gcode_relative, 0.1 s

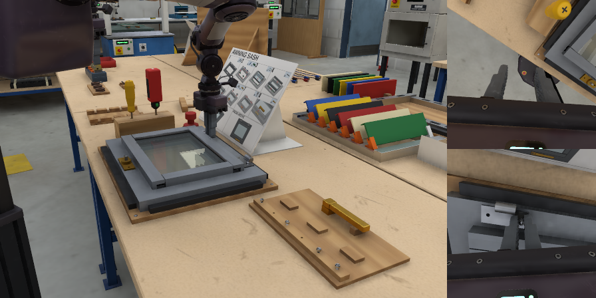R 543 -84 56, 0 0 -100, -25 -97 0, 8. L 384 247 267, 0 0 -100, -1 -100 0, 40. Base. Camera -361 -764 452, 76 53 -37, 57 -82 0

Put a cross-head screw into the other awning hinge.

T1 G91 G1 X0.1 Y0.2 Z-1.3 A0.0 B0.0 C0.0 S0.0
